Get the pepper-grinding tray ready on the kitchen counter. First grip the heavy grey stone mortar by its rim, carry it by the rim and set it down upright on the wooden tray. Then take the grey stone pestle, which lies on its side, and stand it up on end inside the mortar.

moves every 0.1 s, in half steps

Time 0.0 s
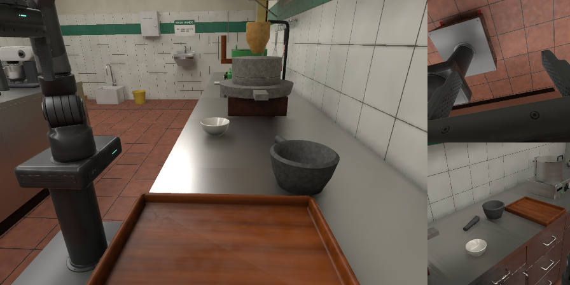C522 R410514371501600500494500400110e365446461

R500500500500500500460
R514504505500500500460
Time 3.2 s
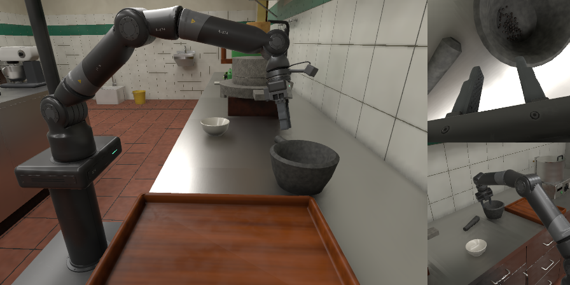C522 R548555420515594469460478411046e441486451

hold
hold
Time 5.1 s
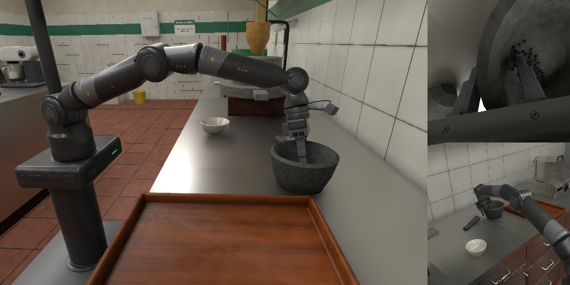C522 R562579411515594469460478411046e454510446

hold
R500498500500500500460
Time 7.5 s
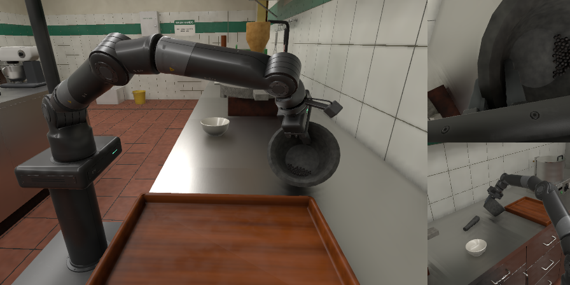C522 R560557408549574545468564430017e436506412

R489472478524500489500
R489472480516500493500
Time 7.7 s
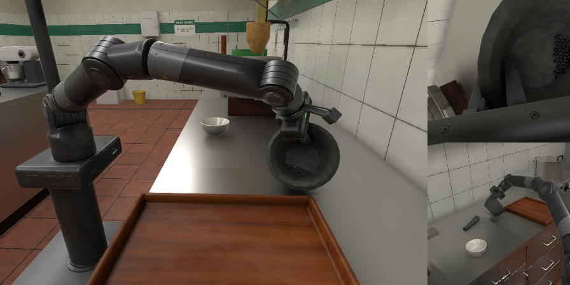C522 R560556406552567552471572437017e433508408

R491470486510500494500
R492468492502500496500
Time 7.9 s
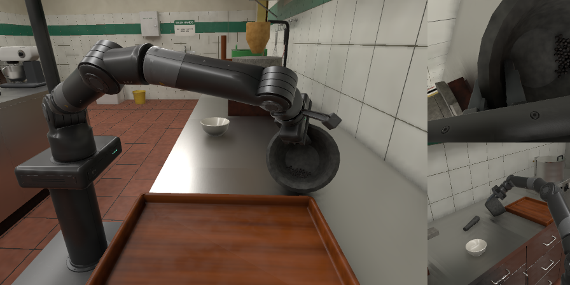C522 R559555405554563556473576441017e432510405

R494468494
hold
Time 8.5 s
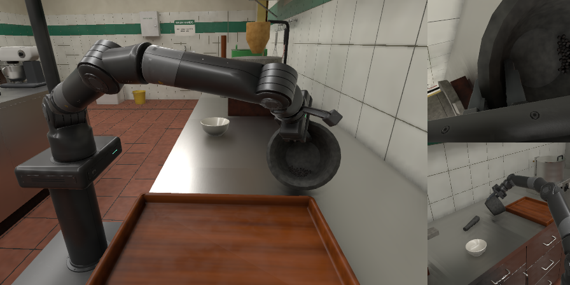C522 R559553405555562556473576441017e432510406

hold
hold
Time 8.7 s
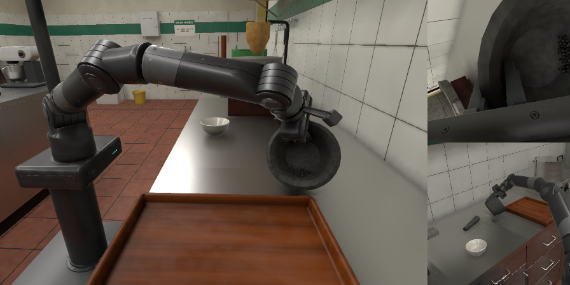C522 R559553405555562556473576441017e432510406

hold
hold
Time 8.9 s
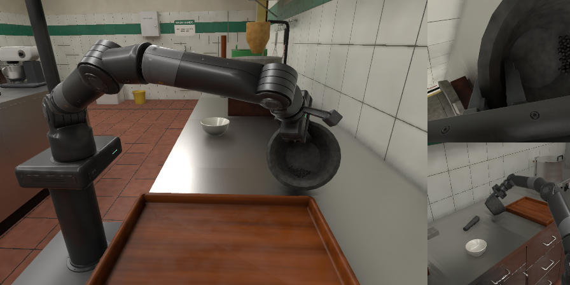C522 R559553405555562556473576441017e432510406

hold
hold
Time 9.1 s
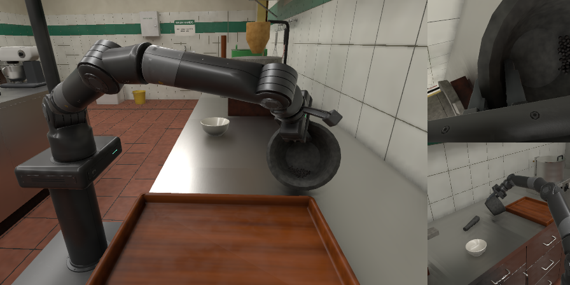C522 R559553405555562556473576441017e432510406

hold
R488468498498500500500
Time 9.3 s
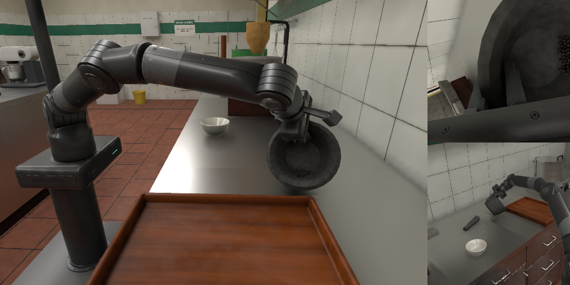C522 R559553405555562556473576441017e432510406

R480454495500500500500
R470440491500502500500
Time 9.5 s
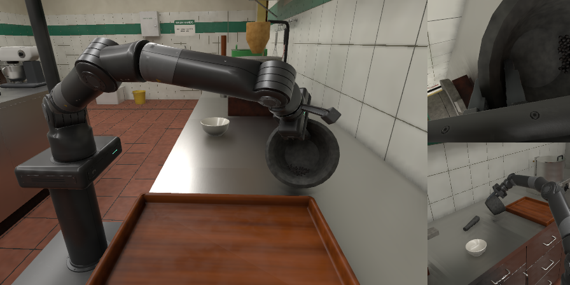C522 R558551405555562557473577442017e431508405

R463432483498504500500
R453434472498506498500
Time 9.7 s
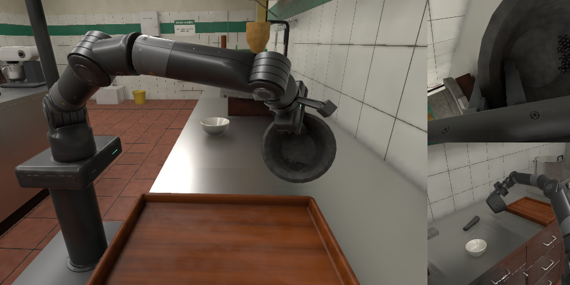C522 R555546403556561556473577443017e427503404

R448446460498510498500
R442468446498516500500
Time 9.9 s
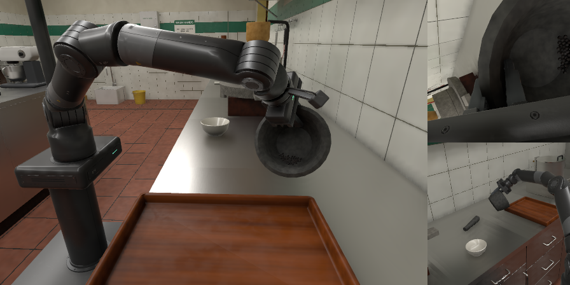C522 R551542401557560555472578444017e421498402

R438476436498520502500
R433480429498520502500
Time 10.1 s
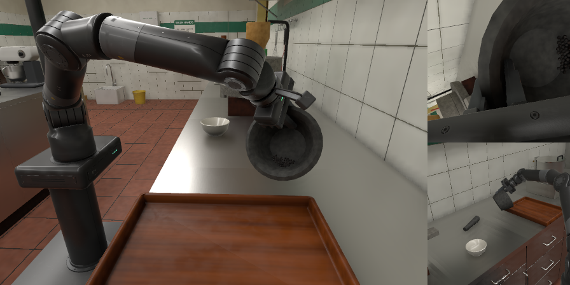C522 R544541394562560550467578447017e414494400

R433482429496520502500
R433482429496520502500e437468486
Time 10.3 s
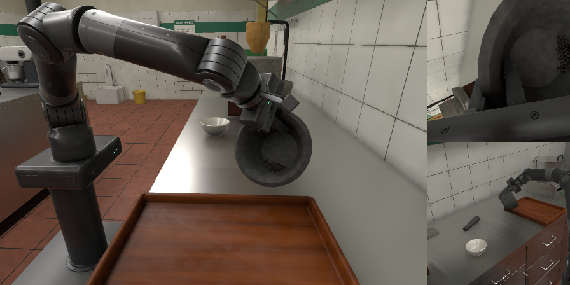C522 R538541386566560545463578450017e407490399

R435482429498522502500e440472490
R435482427498522500500e442472494
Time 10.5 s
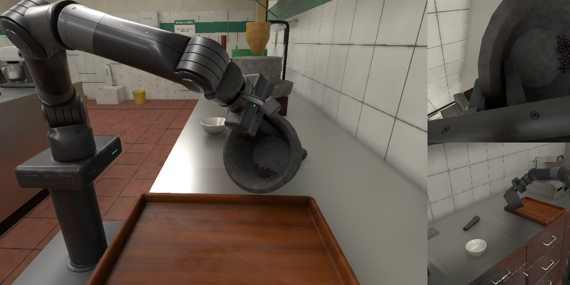C522 R531541379569561540459578453017e400488397

R433482431498522500500e446470500
R433482431498522502500e450472502
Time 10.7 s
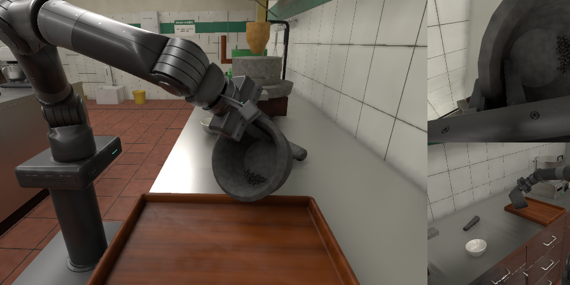C522 R525541372572560534456578456017e394485396

R433484431498522502500e454474504
R433484429496520502500e456476504
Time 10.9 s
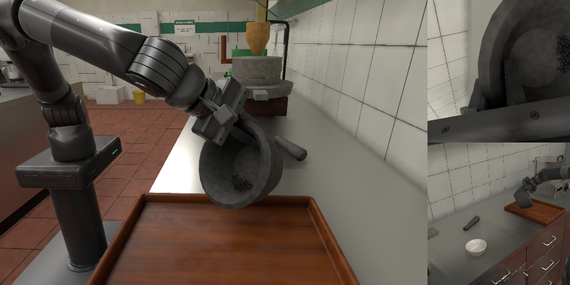C522 R520541366574561530453578459017e389482396

R433486429498520502500e458480504
R431490429498522502500e462482505
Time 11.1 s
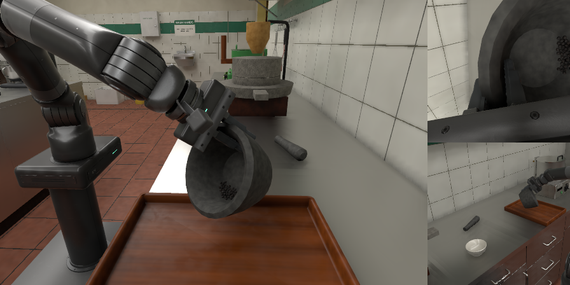C522 R514541359576561524450578462017e384481396

R435492433498522502500e462484505
R436494435498520502500e466488503
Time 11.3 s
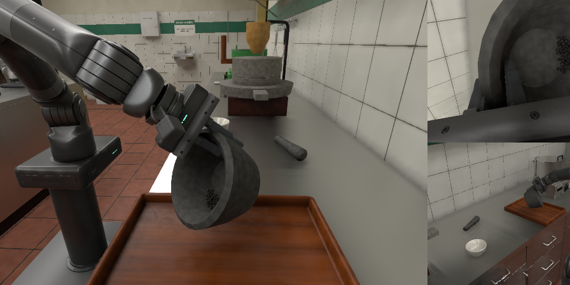C522 R506542350578561516446578468017e380480396

R440496442498518502500e472490503
R448496450498516500500e478492503
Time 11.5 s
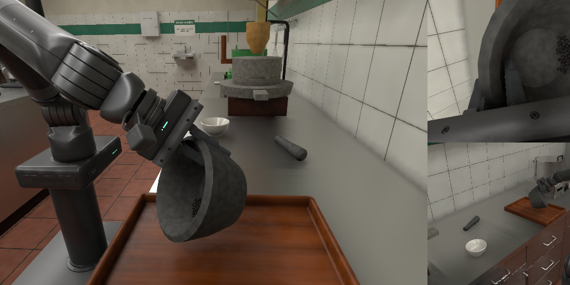C522 R500543344579561511444578471017e376479395

R456496458498514502500e484494503
R465494471498510502500e490494504
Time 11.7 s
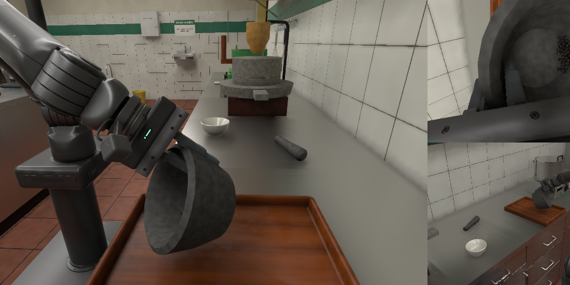C522 R496545339579561507443578474017e374479395

R475492479498508502500e494496504
R484488489e500496504
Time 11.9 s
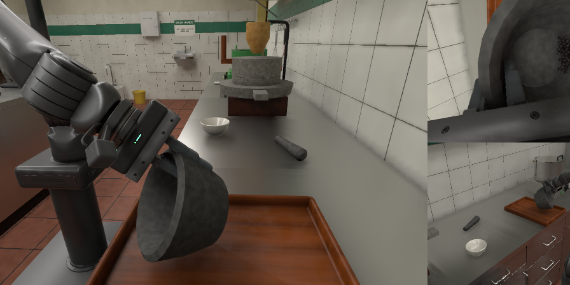C522 R494546337579561504442578475017e373479395

Re504496504
R494482502
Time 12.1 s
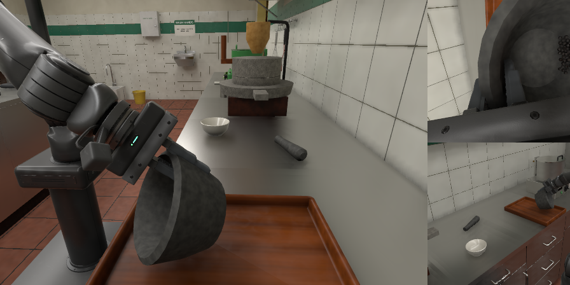C522 R493546336579561504442578476017e372479395

hold
R492486500
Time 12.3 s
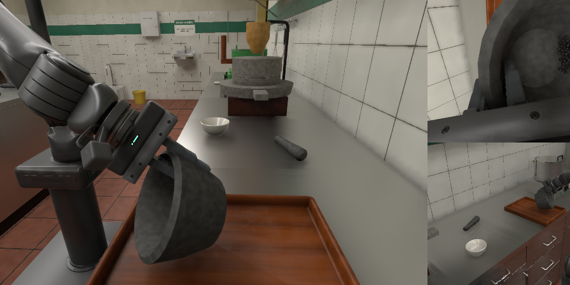C522 R493546336579561504442578476017e372479395

R492490500
R492496500
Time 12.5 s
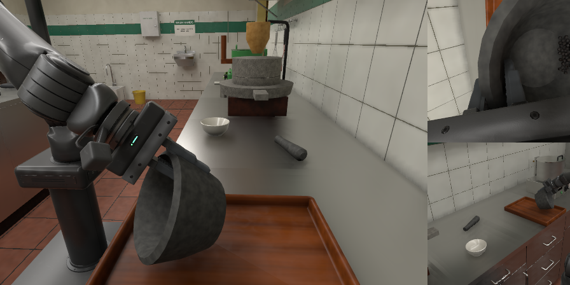C522 R493546336579561504442578476017e372479395

R492504500
R494508500498500504500
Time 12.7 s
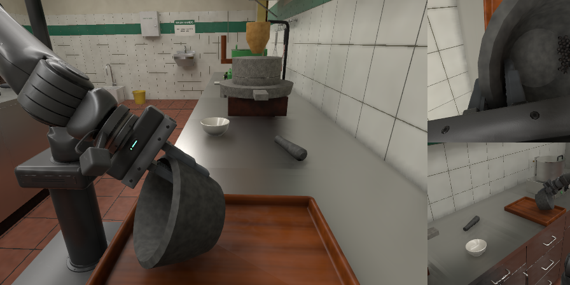C522 R493547336579561504442578476017e372480394

R494508502
R494506502
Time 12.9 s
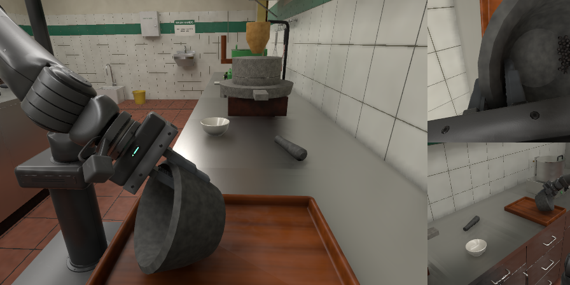C522 R493551336579561504441577476017e372481393

R494502502
R496498502498500504500
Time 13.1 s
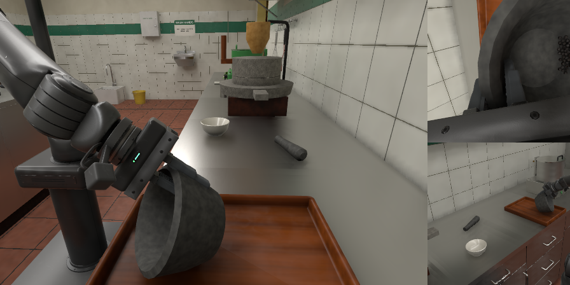C522 R493552336579561504441577476017e372481392

R502492504496500510500
R508492506493500516500
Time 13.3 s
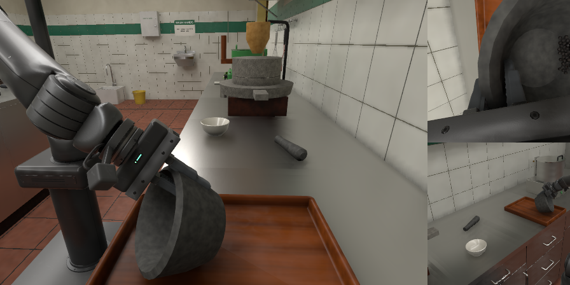C522 R494553336578563503439576475017e374481393

R516496511489500524500
R524498513487500530500
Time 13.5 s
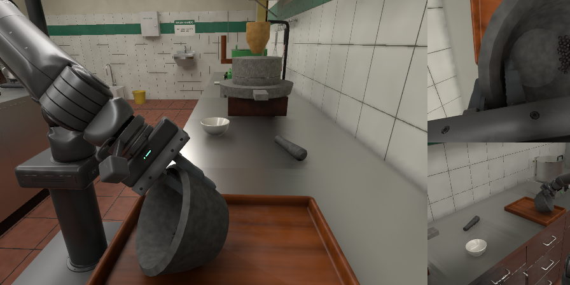C522 R496554337573569501434570473017e380479396

R527502515485500535500
R527506515485500537500
